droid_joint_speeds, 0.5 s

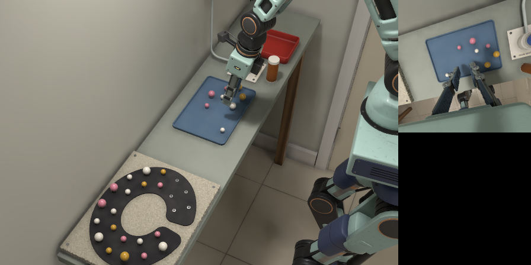R joints -5 25 -12 129 21 15 -19, 456 -42 86, 21 -2 -98, -11 -99 0, 29. Torso joints 392. Base. Camera 164 1004 1108, 24 -63 -74, -94 -35 0

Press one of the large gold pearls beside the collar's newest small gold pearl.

[0.58, 0.11, 0.24, 0.01, 0.14, -0.12, -0.52, 0.79, 0.000, 0.000, 0.000, 0.000]
